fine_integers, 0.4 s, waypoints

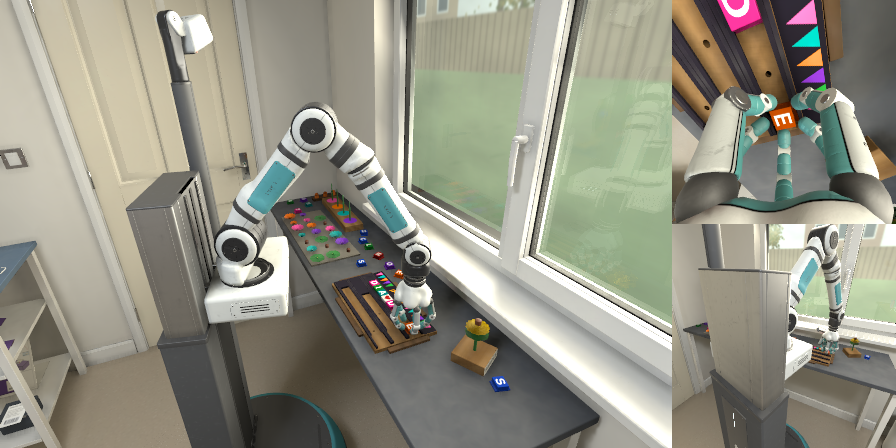R 511 -54 37, -2 6 -100, 53 -85 -6, 39, tips 0 -27 146, 27 -9 146, 16 22 147, -16 23 147, -27 -8 147. Base. Camera 243 -909 776, 7 90 -42, 99 -10 -6
51075,-5376,3720,-29643,-8520,3,3936,0,-2746,14638,2657,-874,14643,1618,2226,14666,-1642,2275,14668,-2651,-844,14677,0,0,0

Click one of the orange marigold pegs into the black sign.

49035,2861,4049,-28352,-8154,-102,3938,0,-2742,14625,2556,-874,14643,1624,2252,14664,-1651,2193,14618,-2717,-854,14704,-3,18,0
